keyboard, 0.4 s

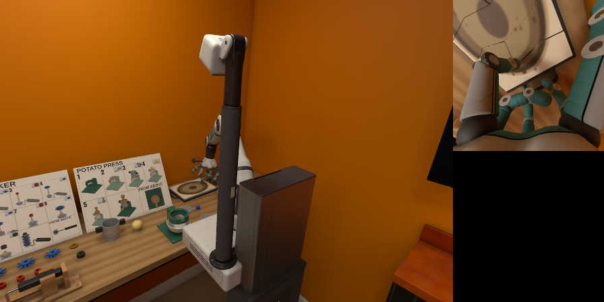R -88 719 1459, -9 100 -3, 72 9 69, 54, tips 0 -36 146, 112 -37 129, 21 28 148, -19 28 147, 20 7 93. Base. Camera 767, 2 34 94, 100 -5 0

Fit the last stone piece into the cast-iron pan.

> d9 r30 s29 i16 q12 z3 thumb 0 -1 0 ring -1 -1 0
